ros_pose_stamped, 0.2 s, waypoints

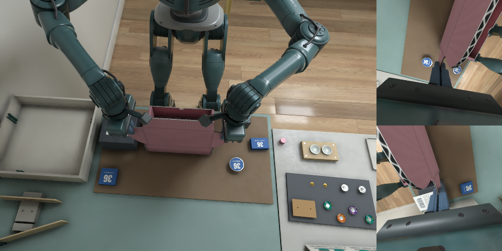R 563 -141 184, -1 10 -100, 99 -10 -2, 2. L 563 142 189, 1 -9 -100, -100 -10 0, 2. Base. Camera 888 41 926, -43 -1 -90, -6 100 2
right_pose: {position: {x: 0.5633, y: -0.1414, z: 0.1839}, orientation: {x: -0.741, y: -0.670, z: -0.029, w: 0.040}}
right_gripper: {position: 0.0019}
left_pose: {position: {x: 0.5633, y: 0.1417, z: 0.1887}, orientation: {x: 0.740, y: -0.671, z: 0.032, w: 0.031}}
left_gripper: {position: 0.0020}
base: {forward: 0.0000, left: 0.0000, turn_left: 0.000}

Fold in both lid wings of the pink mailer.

right_pose: {position: {x: 0.5565, y: -0.1405, z: 0.1834}, orientation: {x: -0.791, y: -0.609, z: -0.032, w: 0.038}}
right_gripper: {position: 0.0002}
left_pose: {position: {x: 0.5571, y: 0.1401, z: 0.1877}, orientation: {x: 0.790, y: -0.612, z: 0.042, w: 0.023}}
left_gripper: {position: 0.0004}
base: {forward: 0.0001, left: 0.0004, turn_left: 0.000}
